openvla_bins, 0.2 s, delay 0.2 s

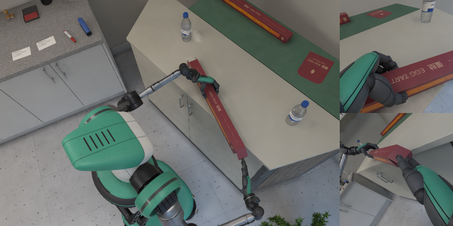R 305 307 1376, -82 -38 44, 56 -72 41, 30, tips 56 104 74, 26 143 97, 5 153 102, -17 145 97, -40 123 85. L 234 -107 1543, 28 80 53, -94 35 -3, 50, tips 16 -12 124, 21 -77 125, 5 -76 125, -12 -75 122, -27 -88 109. Base. Camera 1413, -9 -42 -90

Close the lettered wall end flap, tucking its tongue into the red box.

126 124 131 133 127 128 79 128 128 128 128 128 128 128 128 128 128 128 128 128 128 128 128 128 128 128 128 128 93 128 128 128 128 128 128 128 128 128 128 128 128 128 128 128 128 128 128
